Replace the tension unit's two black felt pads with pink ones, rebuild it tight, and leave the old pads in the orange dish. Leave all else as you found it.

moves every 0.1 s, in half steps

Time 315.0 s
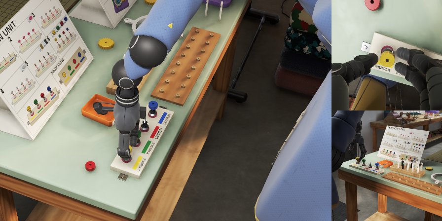C543 R490785512500600500509500600031t500473676i515526678m485526678e558631572

R503496499500396500500
R503498499500396500500
R502500501500396500500e513478458
R503498499500422500500
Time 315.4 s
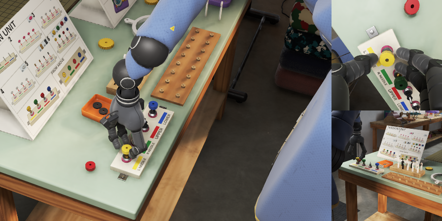C543 R490785512500600500432500573031t500473676i515526678m485526678e561626563

R501496498500464500500
hold
hold
R503500499i500499500m500498500
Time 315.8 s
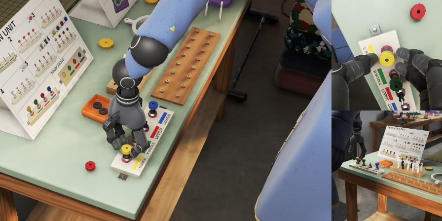C543 R490785512500600500426500567031t500473676i515526678m485526678e562624561

Rt500505500i500495500m500494500e494508511
R503500497e491512520
Rt500505500i500495500m500494500e489516526
R501500498500502500500t500505500i500495500m500494500
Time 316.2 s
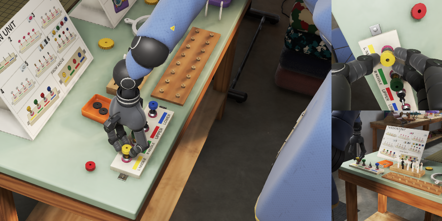C543 R490785512500600500426500567020t500478677i515521678m485520678e561626564

Rt500499500i500495500m500494500e490512516
R501500498t500499500i500499500m500494500
Rt500503499i500498499m500498499
R503500497500502500500t500508498i500496498m500497498
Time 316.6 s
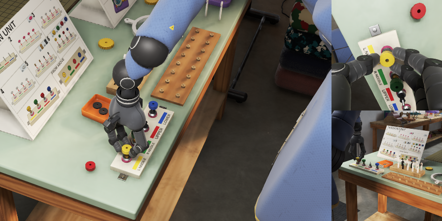C543 R490785512500600500427500568018t500478677i515519678m485517679e560627566

R503500497t500512496i500494498m500494497
R501500498500508500500t500509497
R501500498500542500500i500493498
R501498498500580500500t500508497
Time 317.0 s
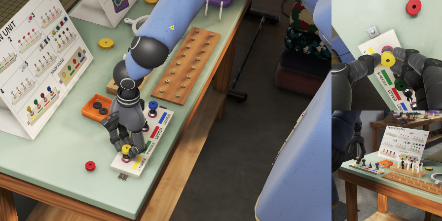C543 R490785512500600500443500582016t500480676i515519678m485517678e560628568

R499498497500598500500t500509497m500493497e481528540
R499498497500602500500m500492497
R501498498500602500500t500510497
R501498498500602500500e482532538
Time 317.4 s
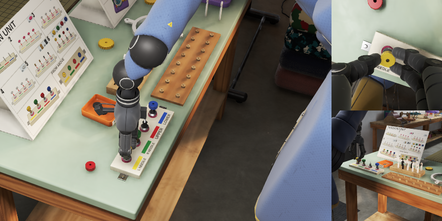C543 R490785512500600499513501599016t500479677i515518678m485516678e556634577

R501500498501600498500
R501500498503602499500
R500498500502602501500e482532532
R500498500500604500500
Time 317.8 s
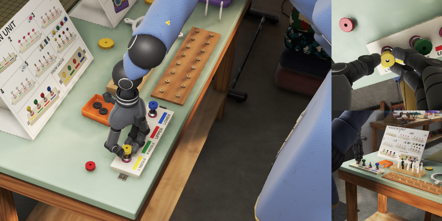C543 R490785512499600500577501563016t500479677i515518678m485516678e553641584

R500498500500602500500e483534530
R500500500501602498500
R503498499501602498500
R502498501500602500500e486536527
